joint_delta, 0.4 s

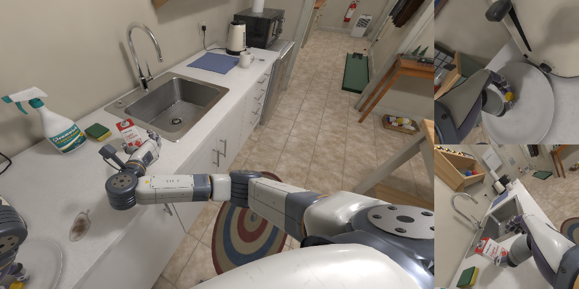R joints 45 -1 -72 89 -36 -100 159, 612 64 1035, 92 29 -26, 30 -95 0, 74, tips 15 2 124, 21 91 125, 4 91 125, -12 92 122, -28 93 108. L joints 101 72 -128 128 70 -103 171, 335 405 932, 0 0 -100, 38 -93 0, 19, tips 16 -30 124, 24 -63 125, 5 -64 125, -10 -43 56, -22 -41 51. Torso joints 746. Base. Camera 123 -31 1456, 63 -26 -73, -39 -92 0

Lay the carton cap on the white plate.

R500500500499500500500501t500499500m500500500r500500500l500500500 L499500499501499501501499t500502500i500499500m500499500r500501500l501501500 B500500500
